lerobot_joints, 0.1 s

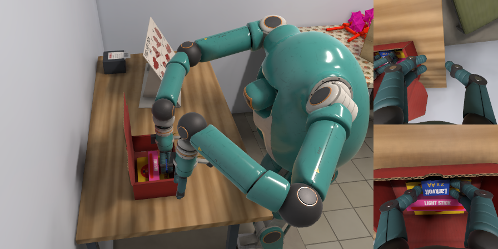R joints 92 20 -79 72 82 -82 -19, 485 52 41, 1 -1 -100, -1 100 -1, 56, tips 0 -37 146, 12 36 147, -12 36 147. L joints 59 69 -32 113 82 -97 -49, 458 275 160, 13 -8 -99, 18 98 -5, 36, tips 0 27 145, 12 -26 146, -12 -26 146. Torso joints 468. Base. Camera 528 935 915, -11 -78 -62, -99 14 0
{"right_j1.pos": 92.1, "right_j2.pos": 19.5, "right_j3.pos": -78.5, "right_j4.pos": 72.2, "right_j5.pos": 82.0, "right_j6.pos": -81.6, "right_j7.pos": -18.7, "right_grip.pos": 44, "right_thumb_x.pos": 0.0, "right_thumb_y.pos": -37.0, "right_thumb_z.pos": 145.5, "right_index_x.pos": 11.5, "right_index_y.pos": 36.1, "right_index_z.pos": 146.6, "right_middle_x.pos": -11.5, "right_middle_y.pos": 36.0, "right_middle_z.pos": 146.5, "left_j1.pos": 58.6, "left_j2.pos": 69.2, "left_j3.pos": -32.4, "left_j4.pos": 112.7, "left_j5.pos": 81.5, "left_j6.pos": -96.7, "left_j7.pos": -49.5, "left_grip.pos": 29, "left_thumb_x.pos": 0.0, "left_thumb_y.pos": 27.5, "left_thumb_z.pos": 145.3, "left_index_x.pos": 11.5, "left_index_y.pos": -25.9, "left_index_z.pos": 146.2, "left_middle_x.pos": -11.5, "left_middle_y.pos": -26.0, "left_middle_z.pos": 146.4, "t1.pos": 467.7, "forward.pos": 0.0, "left.pos": 0.0, "turn_left.pos": 0.0}

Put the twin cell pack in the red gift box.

{"right_j1.pos": 93.8, "right_j2.pos": 20.6, "right_j3.pos": -77.7, "right_j4.pos": 73.8, "right_j5.pos": 83.4, "right_j6.pos": -83.1, "right_j7.pos": -18.0, "right_grip.pos": 52, "right_thumb_x.pos": 0.0, "right_thumb_y.pos": -43.0, "right_thumb_z.pos": 145.5, "right_index_x.pos": 11.5, "right_index_y.pos": 41.1, "right_index_z.pos": 146.6, "right_middle_x.pos": -11.5, "right_middle_y.pos": 41.0, "right_middle_z.pos": 146.5, "left_j1.pos": 58.7, "left_j2.pos": 69.3, "left_j3.pos": -32.3, "left_j4.pos": 112.8, "left_j5.pos": 81.6, "left_j6.pos": -96.8, "left_j7.pos": -49.4, "left_grip.pos": 29, "left_thumb_x.pos": 0.0, "left_thumb_y.pos": 27.4, "left_thumb_z.pos": 145.3, "left_index_x.pos": 11.5, "left_index_y.pos": -26.3, "left_index_z.pos": 146.3, "left_middle_x.pos": -11.5, "left_middle_y.pos": -26.4, "left_middle_z.pos": 146.5, "t1.pos": 467.7, "forward.pos": 0.0, "left.pos": -0.1, "turn_left.pos": 0.0}
